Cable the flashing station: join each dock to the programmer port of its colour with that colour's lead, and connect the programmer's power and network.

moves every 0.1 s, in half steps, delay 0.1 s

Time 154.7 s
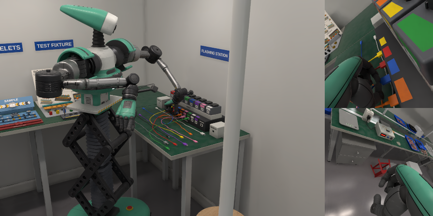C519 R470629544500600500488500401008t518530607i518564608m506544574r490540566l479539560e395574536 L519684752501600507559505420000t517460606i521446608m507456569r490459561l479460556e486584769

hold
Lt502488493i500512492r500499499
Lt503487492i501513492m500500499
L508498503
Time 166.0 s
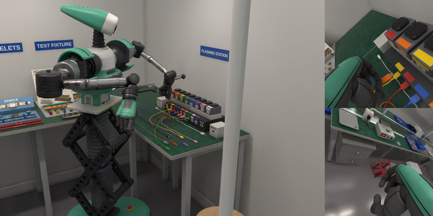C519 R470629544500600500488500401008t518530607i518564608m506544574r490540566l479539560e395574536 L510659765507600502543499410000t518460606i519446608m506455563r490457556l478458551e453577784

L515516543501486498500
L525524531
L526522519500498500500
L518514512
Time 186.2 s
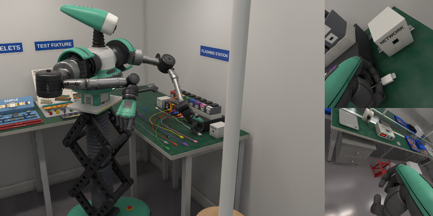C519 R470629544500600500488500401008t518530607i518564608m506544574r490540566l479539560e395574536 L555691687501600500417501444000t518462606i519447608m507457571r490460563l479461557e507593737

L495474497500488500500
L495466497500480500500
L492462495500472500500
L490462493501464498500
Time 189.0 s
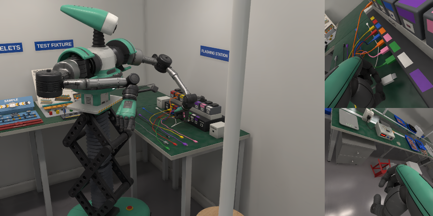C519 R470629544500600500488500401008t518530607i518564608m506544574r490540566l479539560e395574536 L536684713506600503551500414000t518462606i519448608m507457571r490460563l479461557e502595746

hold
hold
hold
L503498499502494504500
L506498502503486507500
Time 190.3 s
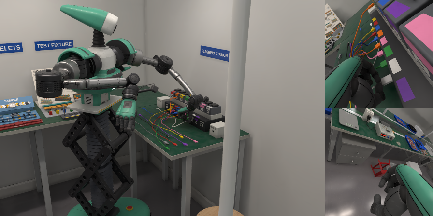C519 R470629544500600500488500401008t518530607i518564608m506544574r490540566l479539560e395574536 L540684715501600507559504419000t517462606i519448608m507457571r490460563l479461557e504596742

hold
Lt501495498i501505497m500500499
hold
Lt501494497i501506496r500500499l500500499
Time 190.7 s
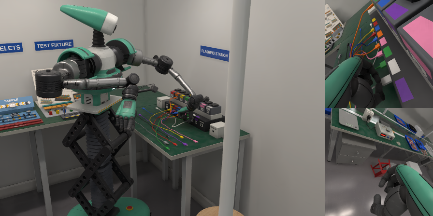C519 R470629544500600500488500401008t518530607i518564608m506544574r490540566l479539560e395574536 L541684716502600507559504419000t517462606i519447608m507457571r490460563l479461557e504596742

hold
L505500503t502493496i502508495m500500499
hold
L507500504t502491496i501509495r500499499l501499499
L511498505
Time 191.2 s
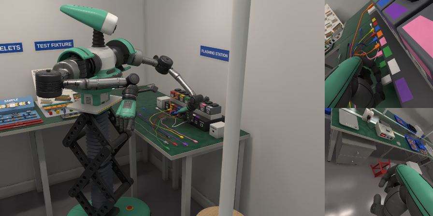C519 R470629544500600500489500401008t518530607i518564608m506544574r490540566l479539560e395574536 L540684716501600507559505420000t518462606i524448608m507457570r490460562l478461556e504596742

Lt501490495i499510494m500499499
Lt503489494i503511493r500500499
hold
Lt503488493i503512492m500500499r500500499l500500499
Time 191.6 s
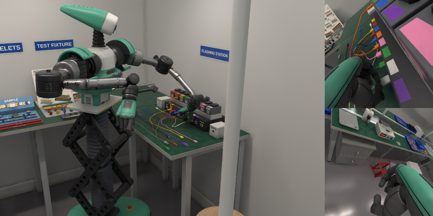C519 R470629544500600500488500401008t518530607i518564608m506544574r490540566l479539560e395574536 L541683716502600507559505419000t516461606i519448608m507456569r490459561l479460555e504596742

hold
L507500504t503487492i503513491m500500499
L510500507
L513500509t503485491i503514490m500500499r500499499l500500499
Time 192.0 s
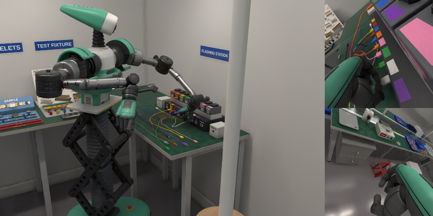C519 R470629544500600500488500401008t518530607i518564608m506544574r490540566l479539560e395574536 L541684716501600507559505419000t516461606i519448608m507456568r490459560l479460554e504596742

L515500510
L515500510t504484490i504515489m500500499
L515500510
L515500510i504517488m500500499r500500499
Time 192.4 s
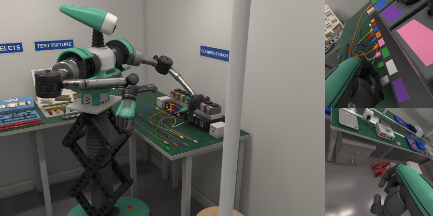C519 R469629544500600500488500401008t518530607i518564608m506544574r490540566l479539560e395574536 L542683716501600507559505419000t515461606i519447608m507456567r490458560l478460554e504596741

Lt505483489
hold
Lt504482488i504518486m500500499r500500499l500499499
hold
Lt504487492i503512491m500500501r500500501l501500501
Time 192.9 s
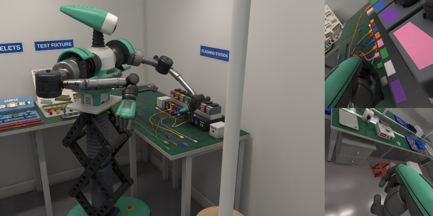C519 R469629544500600500488500401008t518530607i518564608m506544574r490540566l479539560e395574536 L543683716502600507559505419000t516461606i519447608m507456566r490458558l478459553e504596741

L508500505t502499497i500500496m500502504r500501505l500500503
Lt502507501i499491499m499501508r500501504l500501504
Lt502509501i499490500
Lt502510502i499491501m500499504r500500502
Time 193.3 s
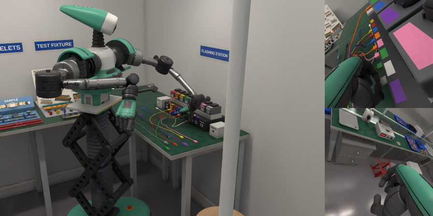C519 R470629544500600500488500401008t518530607i518564608m506544574r490540566l479539560e395574536 L543684717502600507559504419000t516463605i518442607m506457571r490459562l478460556e504596741

Lt501505501i499494501m500499502l500500502
Lt500501500r500500502
Lt500499500i500501500r500500502
L498500499l501501501
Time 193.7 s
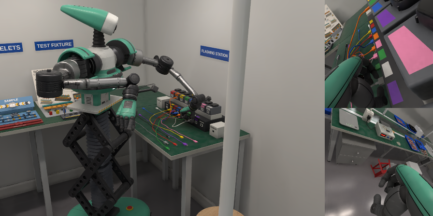C519 R470629544500600500488500401008t518530607i518564608m506544574r490540566l479539560e395574536 L544684717502600507559504419009t518470607i517435608m506456574r490459565l478460558e504596741

L497500498t500499500i500503500r500501501l501501501
L495500497
L494498498
L496496500
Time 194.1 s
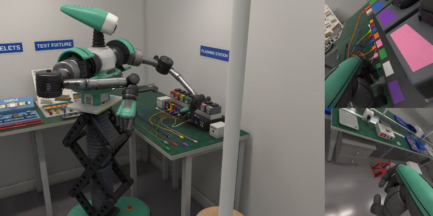C519 R470629544500600500488500401008t518530607i518564608m506544574r490540566l479539560e395574536 L543684717502600507559504419007t518469607i518437608m506456574r490460566l479461559e504596742

L495492497
L493486496500502500500
L490480493500506500500
L483476489500514500500
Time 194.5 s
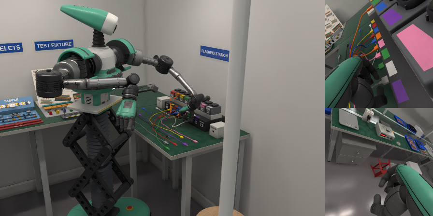C519 R470629544500600500488500401008t518530607i518564608m506544574r490540566l479539560e395574536 L542682716502600507558504419007t518469607i518437608m506456574r490460566l479461559e504595743

L476474485499522502500
L473478480499530502500
L474484474499536502500
L477490469499540502500
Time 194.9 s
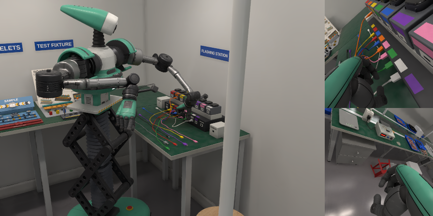C519 R470629544500600500488500401008t518530607i518564608m506544574r490540566l479539560e395574536 L537677713502600506544504410007t518469607i518437608m506456574r490460566l479461559e503593746

L481494464499540502500
L483496460499540502500
L485498457499540502500e512494482
L487498458499540502500
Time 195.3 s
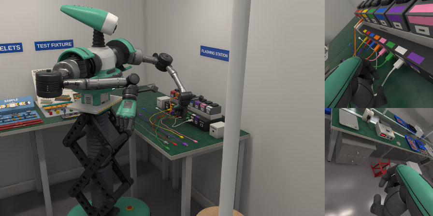C519 R470629544500600500488500401008t518530607i518564608m506544574r490540566l479539560e395574536 L533676705503600504517504401007t518469607i518437608m506456574r490460566l479461559e504592744

L488498456499540502500
L488498456499540502500
L485500457499540502500
L485498457499540502500
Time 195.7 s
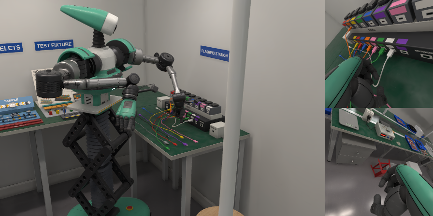C519 R470629544500600500488500401008t518530607i518564608m506544574r490540566l479539560e395574536 L530676696503600503488504401007t518469607i518437608m506456574r490460566l479461559e506591741

L487498458499540502500
L488498456499540502500
L488500459499538502500
L489502462499538502500
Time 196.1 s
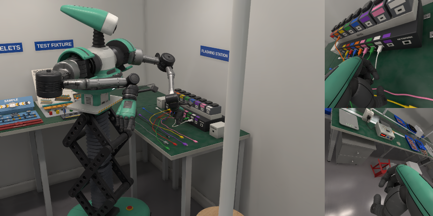C519 R470629544500600500488500401008t518530607i518564608m506544574r490540566l479539560e395574536 L527675686502600502458503409007t518469607i518437608m506456574r490460566l479461559e507591737

L489506469497540501500
L491512477497540501500
L494520487499540502500
L499524494499540502500
